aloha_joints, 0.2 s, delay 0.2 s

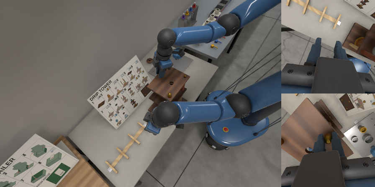R joints -31 63 46 0 -100 2, 664 140 329, 12 7 -99, 50 -87 0, 19. L joints 23 46 75 13 -105 -33, 686 423 323, 33 -9 -94, -26 -97 0, 33. Torso joints 685. Base. Camera 611 629 988, 18 -47 -86, -98 -15 -12
[0.405, 0.811, 1.312, 0.224, -1.838, -0.575, 0.35, -0.548, 1.091, 0.799, -0.002, -1.747, 0.027, 0.21, 0.685, 0.000, 0.000, 0.000]

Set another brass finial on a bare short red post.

[0.405, 0.812, 1.309, 0.224, -1.836, -0.575, 0.35, -0.548, 1.085, 0.786, -0.002, -1.728, 0.027, 0.01, 0.685, 0.000, 0.000, 0.000]
